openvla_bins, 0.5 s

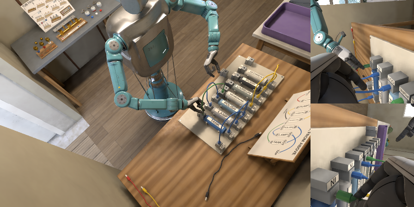R 293 42 1107, 76 61 25, 54 -79 30, 0, tips 15 36 125, 17 53 126, 6 44 71. L 386 -192 1143, 56 81 16, 80 -58 13, 17, tips 15 -24 124, 16 -69 125, 6 -43 74. Base. Camera 1147, -20 -46 -87

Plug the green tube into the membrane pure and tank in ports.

128 133 134 128 128 128 0 128 130 128 128 127 127 128 128 123 128 128 128 128 128 128 45 128 128 128 128 128 128 128 128 128 128 128 128
